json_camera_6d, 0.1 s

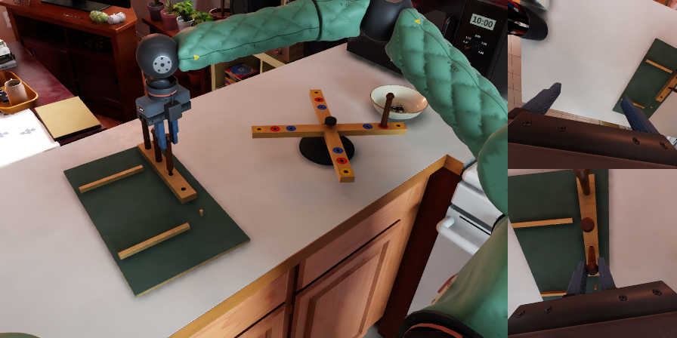R -198 -66 1064, -3 78 62, 73 -41 54, 20. L -528 -51 708, -2 78 62, 73 -41 55, 110. Camera 1655, 2 -78 -62
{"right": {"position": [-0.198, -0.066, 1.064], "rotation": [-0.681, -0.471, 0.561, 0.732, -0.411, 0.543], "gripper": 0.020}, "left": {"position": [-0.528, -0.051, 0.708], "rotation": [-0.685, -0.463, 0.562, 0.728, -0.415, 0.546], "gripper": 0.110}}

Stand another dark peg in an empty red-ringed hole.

{"right": {"position": [-0.188, -0.097, 1.048], "rotation": [-0.681, -0.471, 0.561, 0.732, -0.412, 0.543], "gripper": 0.012}, "left": {"position": [-0.528, -0.051, 0.707], "rotation": [-0.686, -0.464, 0.561, 0.728, -0.414, 0.547], "gripper": 0.110}}
